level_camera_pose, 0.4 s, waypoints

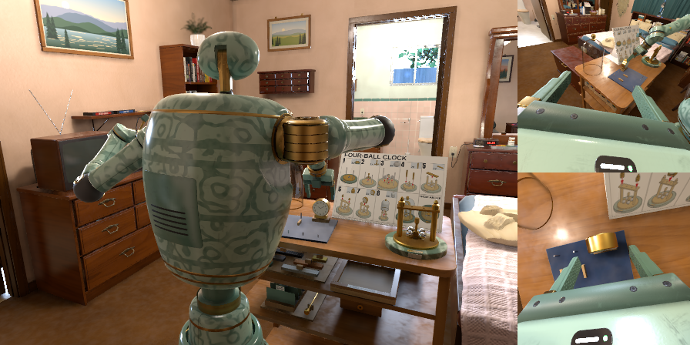R 237 409 1330, 17 90 40, 92 0 -39, 86. L -338 205 1385, 92 26 29, 27 11 -96, 110. Base. Camera 537, -1 23 97, 100 2 0
R559602582517590540592500461086 L416551596592526529527511404110 B500500500

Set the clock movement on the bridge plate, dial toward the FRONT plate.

R562616590517589541593499463086
